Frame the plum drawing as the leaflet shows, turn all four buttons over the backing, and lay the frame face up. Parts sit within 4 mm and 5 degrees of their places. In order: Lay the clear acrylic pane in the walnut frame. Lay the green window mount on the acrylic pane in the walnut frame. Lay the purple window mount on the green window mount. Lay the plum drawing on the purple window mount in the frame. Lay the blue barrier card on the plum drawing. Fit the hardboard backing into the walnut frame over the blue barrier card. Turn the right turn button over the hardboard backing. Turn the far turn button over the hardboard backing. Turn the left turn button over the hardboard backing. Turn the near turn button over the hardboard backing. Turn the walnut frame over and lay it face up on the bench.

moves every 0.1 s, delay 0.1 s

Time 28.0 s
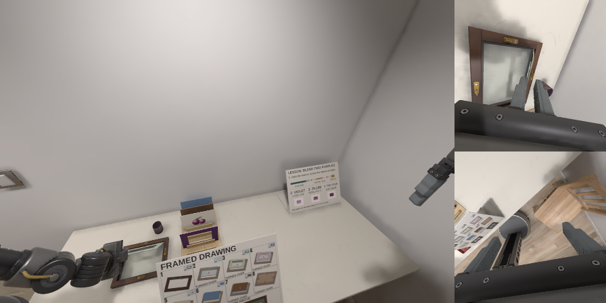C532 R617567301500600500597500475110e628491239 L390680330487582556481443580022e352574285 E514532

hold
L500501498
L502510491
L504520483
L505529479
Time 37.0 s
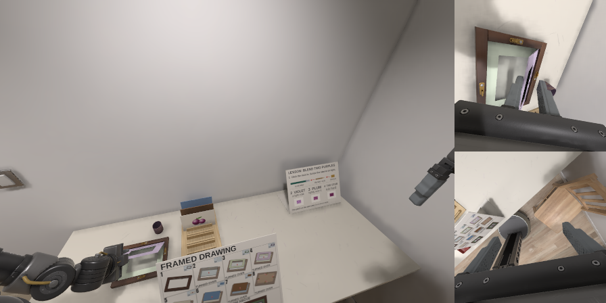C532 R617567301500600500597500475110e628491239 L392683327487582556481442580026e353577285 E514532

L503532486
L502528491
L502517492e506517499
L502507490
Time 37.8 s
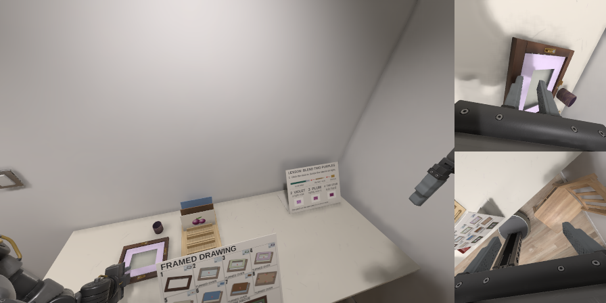C532 R617567301500600500597500475110e628491239 L394696317487582556481443580026e358591287 E514532

L512461509490500497500
L520469516491500497500
L526477523492500498500e508484524
L530479529491500498500e519490540
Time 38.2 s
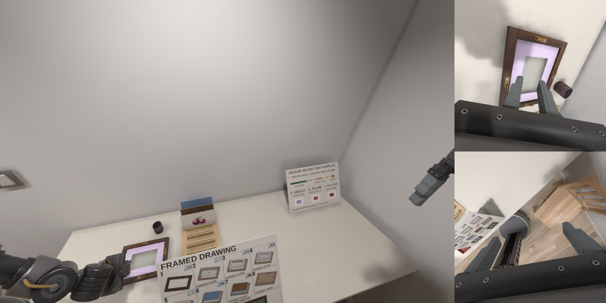C532 R617567301500600500597500475110e628491239 L398684320490588546480453586026e353577286 E514532

R500500501 L533478534491500498500e528492550
L535477536490500499500e534492555
L537475538489499499500e539489556
L538475539489499499500e542485553
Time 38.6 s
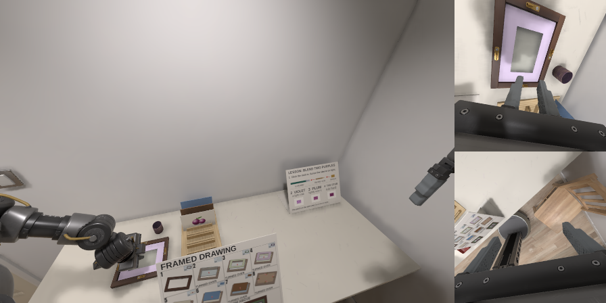C532 R617567301500600500597500475110e628491239 L411675331493593536479463590026e362573301 E514532

L540476540489499499500e543485548
L541481540489499498500e543486542
L543485541489499498500
L543491541489500498500
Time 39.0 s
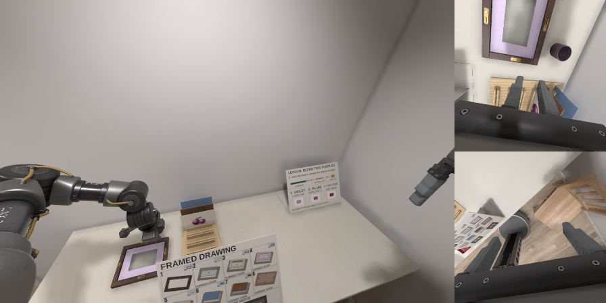C532 R617567301500600500597500475110e628491239 L426667346495597523477477595026e377568320 E514532

L544496541489500498500
L544499541489500497500
L544500541489500497500
L534500531492500498500
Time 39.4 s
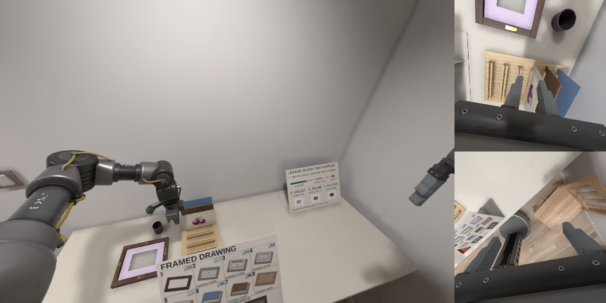C532 R617567301500600500597500475110e628491239 L442665362498600508476492597026e396567332 E514532

L518500516
L504500504
hold
hold
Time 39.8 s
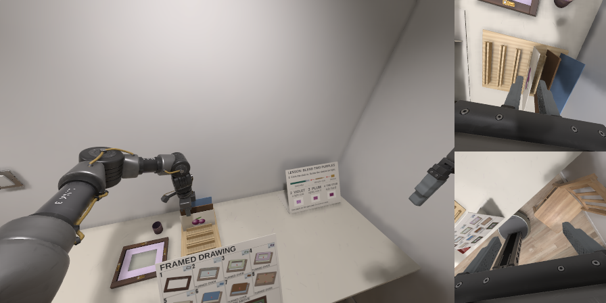C532 R616567301500600500597500475110e627491238 L451665369500600500477500597026e408568337 E514532

hold
hold
L499500501
hold
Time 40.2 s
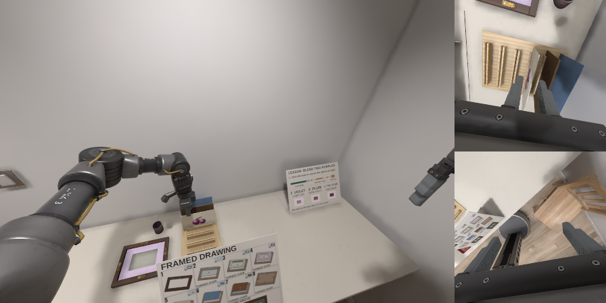C532 R617567301500600500597500475110e628491239 L452665370500600501476499597026e408568337 E514532

L498500500
hold
hold
hold
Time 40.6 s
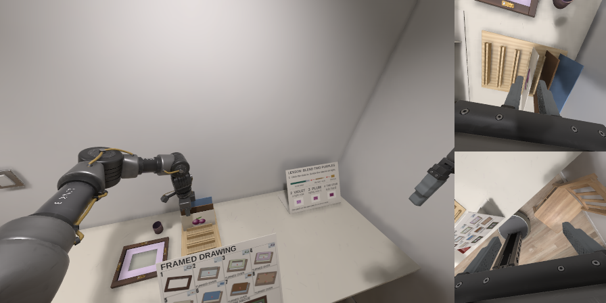C532 R617567301500600500597500475110e628491239 L451665370500600501476499597026e408568337 E514532

L501512501499500500500
L501523501e508511501
L500527500
L501521500
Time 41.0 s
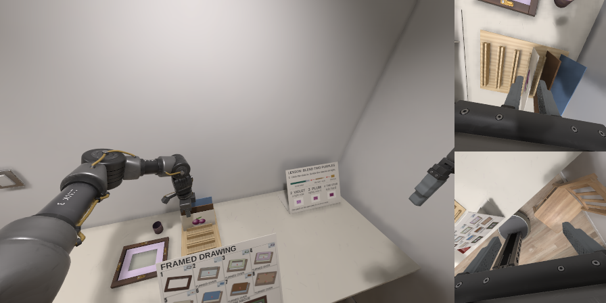C532 R617567301500600500597500475110e628491239 L451669370500600500476500597026e409570338 E514532

L500512500
hold
hold
L501499500500500499474
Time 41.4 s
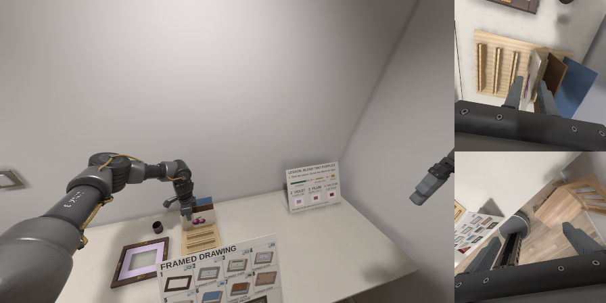C532 R617567301500600500597500475110e628491239 L451675370500600500476500597026e411573337 E514532

hold
L500500500
hold
hold
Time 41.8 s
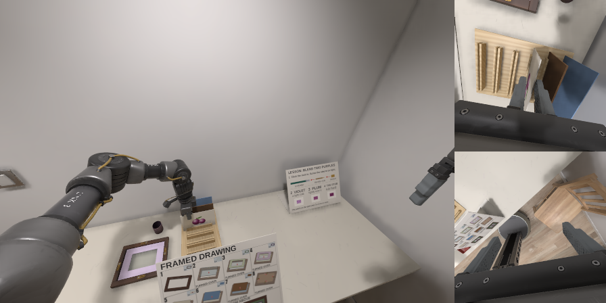C532 R617567301500600500597500475110e628491239 L451674370501600500476501597009e411573337 E514532

hold
L500497500
L500482500
L498467498501500500500
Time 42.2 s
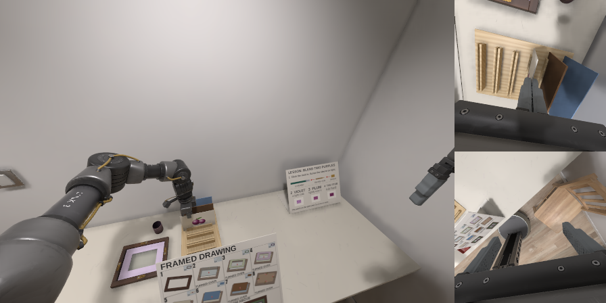C532 R617567301500600500597500475110e628491239 L451674370500600500476501597000e411573337 E514532

L486467490504501501500
L473478480507503501500
L461492473510504501500
L456501470512505501500e446496472
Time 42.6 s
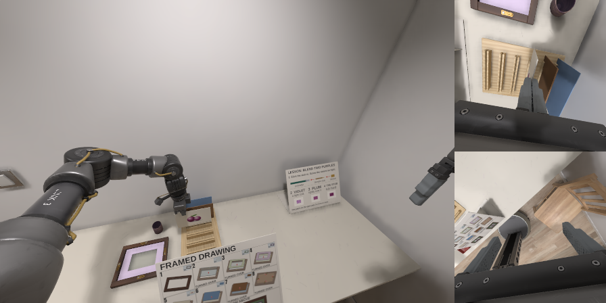C532 R616567301500600500597500475110e627491239 L445663366499600506479494598000e401567335 E514532

L454506468512505501500
L455507468512505501500
L455506468512505501500
L456506469512505502500
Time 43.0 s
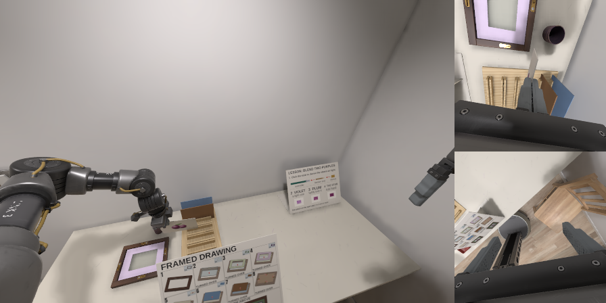C532 R617567301500600500597500475110e628491239 L428666354499597522485478596000e381567323 E514532

L455506468512505502500
L455506467512505501500
L455506468512505501500
L455506468512505501500
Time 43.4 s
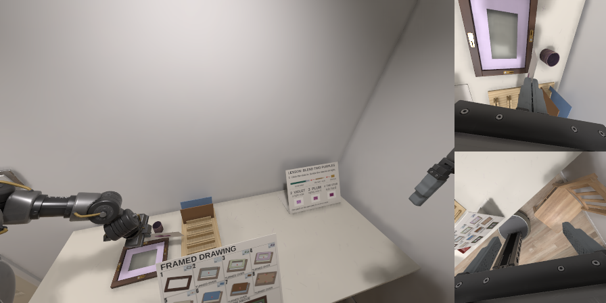C532 R617567301500600500597500475110e628491239 L411668341499593538492462592000e362569303 E514532

L455505468513505501500
L457505469513505501500
L463510474511505501500
L473515482508504501500
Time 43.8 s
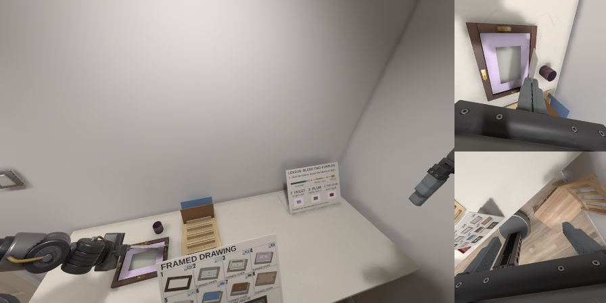C532 R617567301500600500597500475110e628491239 L394670329500585552499448585000e349566279 E514532

L485513491505502500500
hold
L499501500501500500500
hold
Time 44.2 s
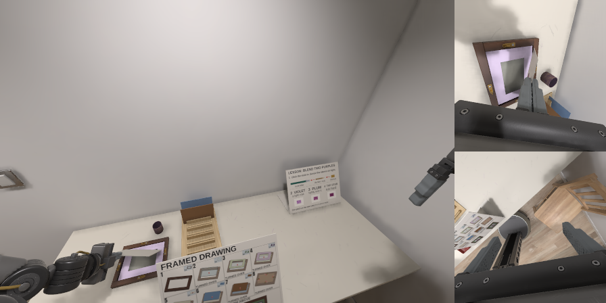C532 R617567301500600500597500475110e628491239 L388674326501582557501443582000e348566275 E514532

hold
L501500500
hold
L501503501
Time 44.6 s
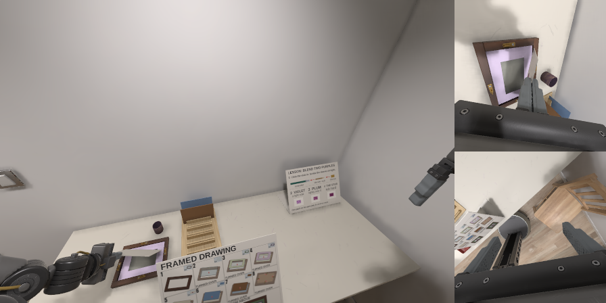C532 R617567301500600500597500475110e628491239 L388674326501582557501443582000e348566275 E514532

L501508501
L501511501501501500500
L501512501
L501508502500497500500
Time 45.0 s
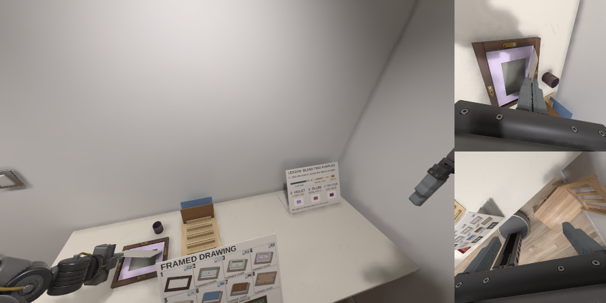C532 R617567301500600500597500475110e628491239 L388677326501582557502442582000e348568277 E514532

L503504505500490500500
L505501508500485500500
L507500509500484500500
L506500509500486500500
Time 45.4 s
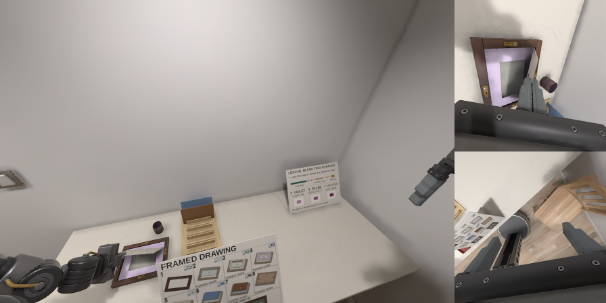C532 R617567301500600500597500475110e628491239 L390679328494582557491442581000e350571281 E514532

L504500508500490500500
L501500506500495500526
L500500502500498500500
L500500500
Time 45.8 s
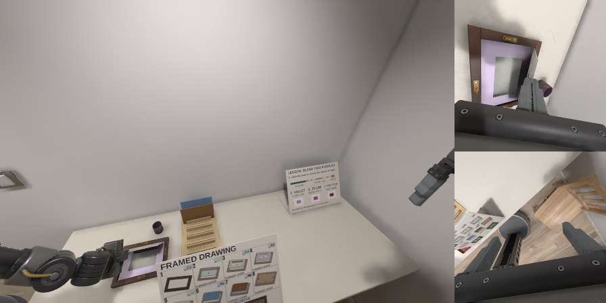C532 R617567301500600500597500475110e628491239 L391679331487582556482443580004e352573285 E514532

hold
hold
hold
L501506495
L503516485
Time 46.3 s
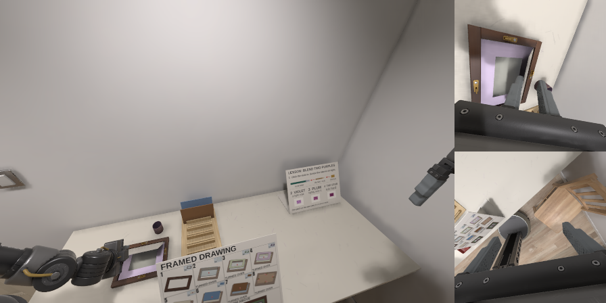C532 R617567301500600500597500475110e628491239 L391679331487582556481443580026e352573285 E514532

L505526479e507525504
L505531479e509530504
L503533484
L503531489
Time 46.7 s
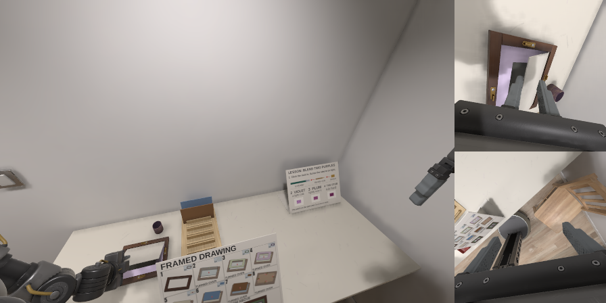C532 R617567301500600500597500475110e628491239 L393689324487582556481443580026e355581287 E514532

L502524491
L502512490
L503503489
L503498488
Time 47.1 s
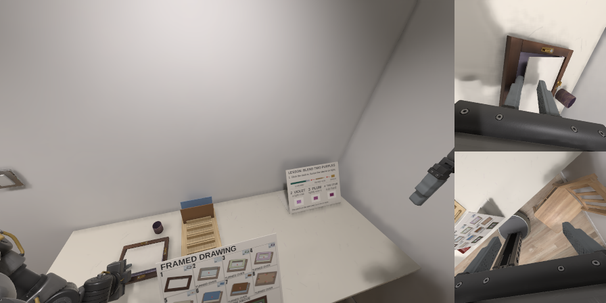C532 R617567301500600500597500475110e628491239 L393697320487582556481443580026e358590288 E514532

L504487491498500499500e493491492
L505470497493500498500e484468489
L508459507490500497500
L515464519490500498500
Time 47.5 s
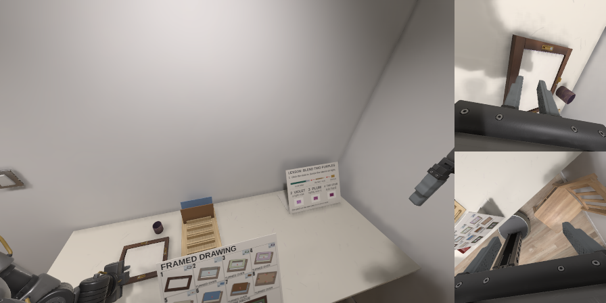C532 R617567301500600500597500475110e628491239 L395690317488585552480447583026e356586286 E514532

L520474528492500498500
L524479537492500498500
L527480542491500498500
L528479546491500499500
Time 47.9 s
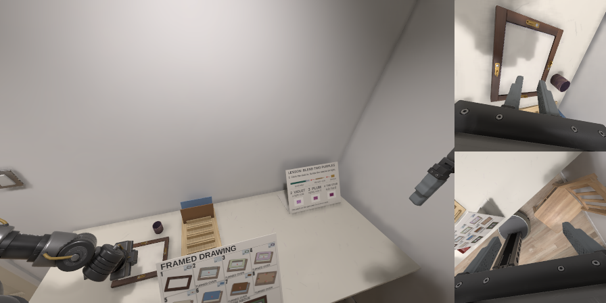C532 R617567301500600500597500475110e628491239 L403680328492590542479457588026e355576289 E514532

L530478547491499499500
L531477548491499499500e535494549
L532477547491499499500
L533479548491500499500
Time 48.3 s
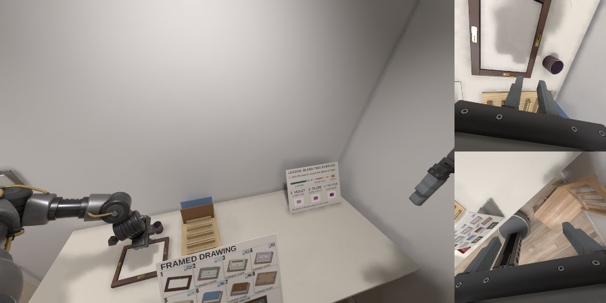C532 R617567301500600500597500475110e628491239 L415671346494595531478468592026e365575306 E514532

L534483548490500498500
L534487549490500498500e543490539
L534491549491499498500e548490538
L534495550491499498500
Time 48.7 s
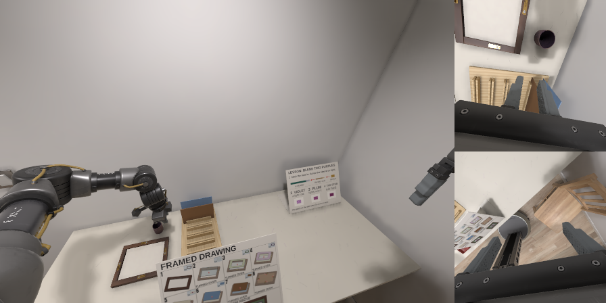C532 R617567301500600500597500475110e628491239 L428665364496598519477481595026e380572322 E514532

L535498550491500498500
L534500549491500498500
L532502547492500498500e572501527
L527501540493499499500e572498521
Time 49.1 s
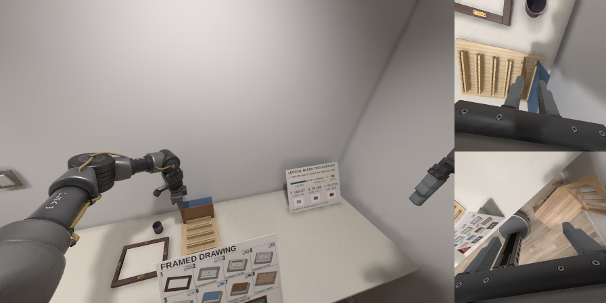C532 R617567301500600500597500475110e628491239 L441665383499600506477494597026e402571335 E514532

L515499525e547497512
hold
L498499501501500500500
hold
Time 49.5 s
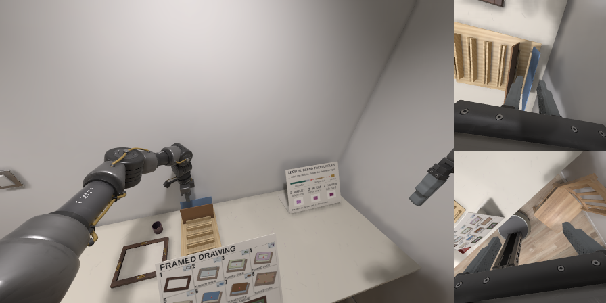C532 R616567301500600500597500475110e627491239 L446665391499600501476499597026e421571340 E514532

L498502500
L499511500
L498522500
L498526500
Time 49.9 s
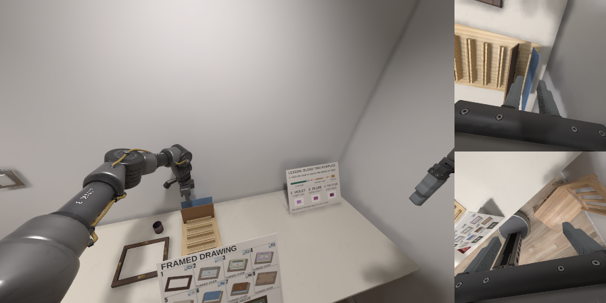C532 R617567301500600500597500475110e628491239 L446667391500600502476498597026e422572340 E514532

L498523500
L499513500
L499506500
hold
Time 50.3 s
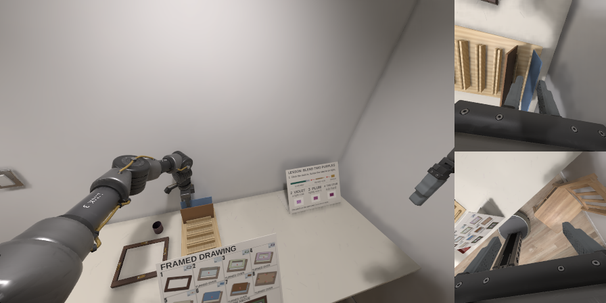C532 R617567301500600500597500475110e628491239 L445675391500600502476498597026e425577340 E514532

L500500500500500500474
hold
hold
hold
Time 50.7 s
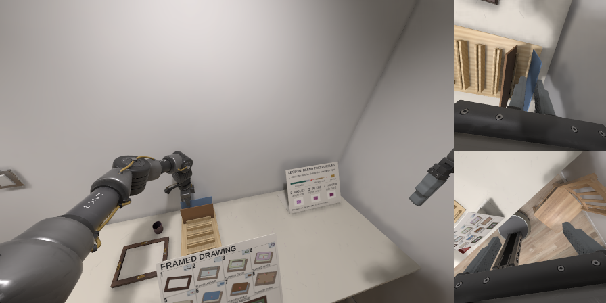C532 R617567301500600500597500475110e628491239 L445675391500600502476498597009e424578340 E514532

hold
hold
L500498500
L500485500
L499469499
